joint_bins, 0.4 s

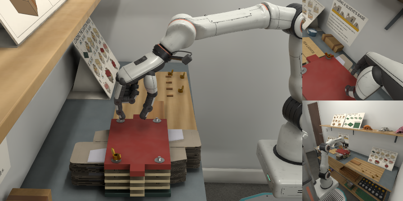R joints -18 7 88 -14 48 -7, 676 228 181, 9 6 -99, 96 25 10, 25, tips 22 34 176, 22 99 178, 9 62 105, -14 57 94, -30 55 84. Torso joints 273. Base. Camera 622 1372 759, 0 -91 -42, -100 0 1

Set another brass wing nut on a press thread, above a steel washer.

153 96 163 125 125 134 47 128 128 128 128 128 128 128 128 128 128 128 128 128 128 128 128 128 128 128
